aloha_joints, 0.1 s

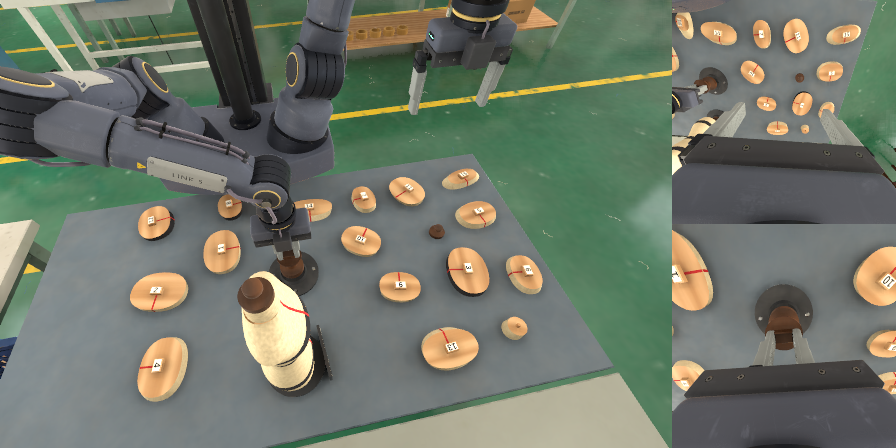R joints -10 66 41 95 -64 64 82, 402 82 104, 0 0 -100, -1 100 0, 25. L joints 15 -5 -2 94 -19 85 -16, 330 398 388, 0 0 -100, 0 100 0, 110. Torso joints 588. Base. Camera 761 137 691, -58 9 -81, 17 99 -2
[0.261, -0.092, -0.038, 1.644, -0.338, 1.488, -0.288, 1.00, -0.182, 1.153, 0.710, 1.651, -1.111, 1.111, 1.436, 0.23, 0.588, 0.000, 0.000, 0.000]

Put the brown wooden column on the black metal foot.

[0.261, -0.092, -0.038, 1.644, -0.338, 1.488, -0.288, 1.00, -0.183, 1.164, 0.699, 1.653, -1.121, 1.096, 1.442, 0.00, 0.588, 0.000, 0.000, 0.000]
